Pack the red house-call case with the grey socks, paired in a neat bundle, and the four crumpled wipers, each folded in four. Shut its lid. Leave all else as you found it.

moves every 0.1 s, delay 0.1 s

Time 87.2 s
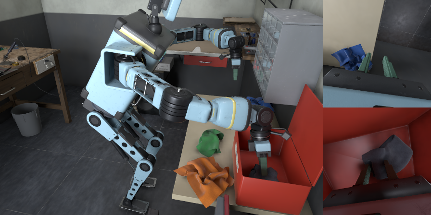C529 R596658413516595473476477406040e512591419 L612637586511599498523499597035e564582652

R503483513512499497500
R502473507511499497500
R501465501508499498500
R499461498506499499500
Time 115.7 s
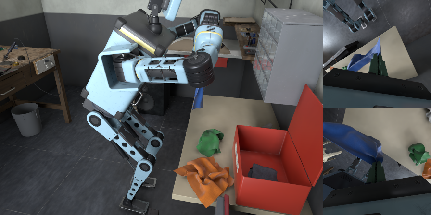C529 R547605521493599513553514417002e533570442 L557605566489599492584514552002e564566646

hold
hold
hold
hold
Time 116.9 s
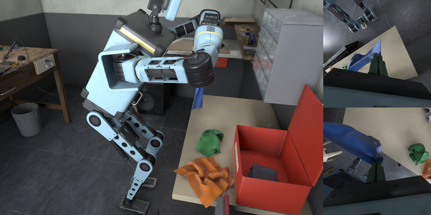C529 R547605521493599513553514417002e533570442 L557605566489599492584514552002e564566646

hold
hold
hold
hold
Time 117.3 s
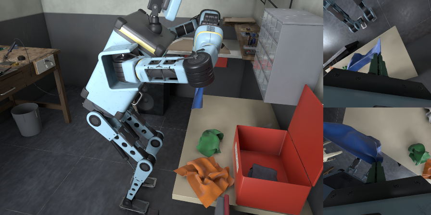C529 R547605521493599513553514417002e533570442 L557605566489599492584514552002e564566646

hold
hold
hold
R499507500500501499500 L500507501500500499500
R499515500 L500515501500500498500
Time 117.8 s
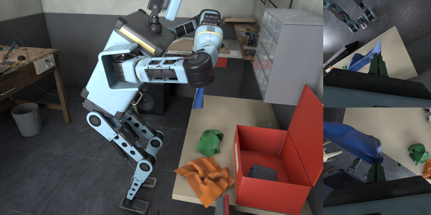C529 R547606521494599512553514416002e533570442 L557606566490599492584513552002e564566647

R500522499499500498500 L500523501499500498500
R502527498499500497500e499510496 L502527501499500497500e499508504
R508528497499501496500 L509528499499500496500e501512502
R515525496499501495500 L516525497499500495500
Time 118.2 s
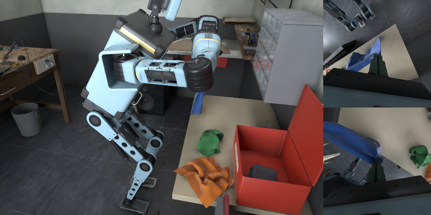C529 R548616521498599511553511416002e533575441 L559617566494599491585510552002e565571648

R519525496499500494500 L519525496499499495500
R520525496499500494500 L520524496499499494500
R520523496499501494500 L520523496499500494500
R521521495499501494500 L521522496499500494500
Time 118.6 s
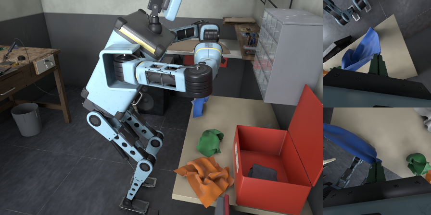C529 R557627519506599510554505416002e533580440 L567627564502599489585504553002e566577647

R522522495499501494500 L522521495498500494500
R522522495498500493500 L523521495498500494500
R522521495498500493500 L523521495499500493500e502508498
R522521496499501494500 L523521496499500493500e502508496
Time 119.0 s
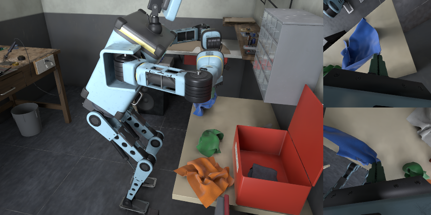C529 R566636517515599507554498416002e533585440 L577637562511599487585498553002e567581646

R523521495499501494500 L523520495499500493500e502508497
R523521495499500494500 L522521495498500494500
R523520495499500494500 L522520495498499494500
R523521495498501494500 L523520495499499494500
